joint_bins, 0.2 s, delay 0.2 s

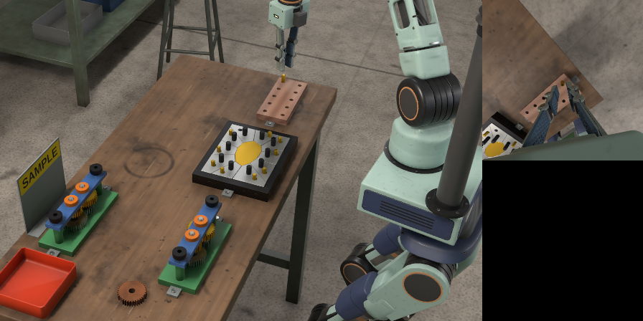R joints 38 33 13 95 -9 53 -4, 486 -250 83, 0 0 -100, -31 -95 0, 21. Torso joints 346. Base. Camera -248 1374 1126, 37 -70 -62, -87 -49 3

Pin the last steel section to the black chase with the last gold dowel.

127 131 127 130 127 123 129 39 128 128 128 128
